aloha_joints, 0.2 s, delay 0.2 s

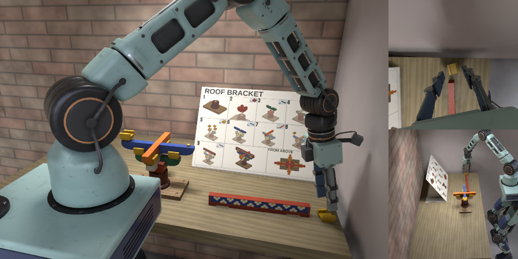R joints 45 49 -9 93 2 27 23, 383 -480 77, 5 -22 -98, -97 -26 0, 54. Torso joints 374. Base. Camera -363 -284 524, 91 22 -35, 24 -97 0
[0.787, 0.854, -0.148, 1.615, 0.033, 0.475, 0.405, 0.39, 0.374, 0.000, 0.000, 0.000]

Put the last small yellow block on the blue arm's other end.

[0.790, 0.877, -0.147, 1.610, 0.036, 0.449, 0.404, 0.39, 0.374, 0.000, 0.000, 0.000]
